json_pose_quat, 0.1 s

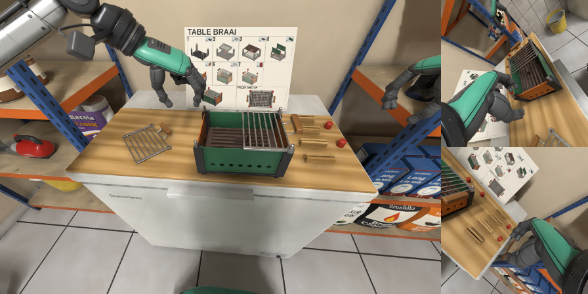R 498 -343 195, 0 0 -100, 97 25 0, 36, tips 15 21 124, 24 73 125, 6 72 125, -10 41 65, -21 39 59. L 507 135 194, 17 -1 -99, -20 98 -5, 49, tips 15 -15 124, 24 -79 125, 6 -78 125, -10 -40 66, -21 -39 60. Base. Head 5 36. Camera 163 8 401, 69 8 -72, 9 -100 -2
{"right": {"position": [0.498, -0.343, 0.195], "rotation": [0.002, 0.613, 0.790, 0.000], "gripper": 0.036, "thumb": [0.015, 0.021, 0.124], "index": [0.024, 0.073, 0.125], "middle": [0.006, 0.072, 0.125], "ring": [-0.010, 0.041, 0.065], "little": [-0.021, 0.039, 0.059]}, "left": {"position": [0.507, 0.135, 0.194], "rotation": [0.084, -0.104, 0.991, -0.016], "gripper": 0.049, "thumb": [0.015, -0.015, 0.124], "index": [0.024, -0.079, 0.125], "middle": [0.006, -0.078, 0.125], "ring": [-0.010, -0.040, 0.066], "little": [-0.021, -0.039, 0.060]}, "base": [0.000, 0.000, 0.000], "head": [0.094, 0.625]}

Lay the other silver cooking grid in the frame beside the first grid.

{"right": {"position": [0.498, -0.344, 0.195], "middle": [0.007, 0.073, 0.125], "little": [-0.021, 0.040, 0.059]}, "left": {"position": [0.511, 0.137, 0.199], "rotation": [0.081, -0.179, 0.980, 0.021], "gripper": 0.048, "thumb": [0.015, -0.014, 0.124]}}
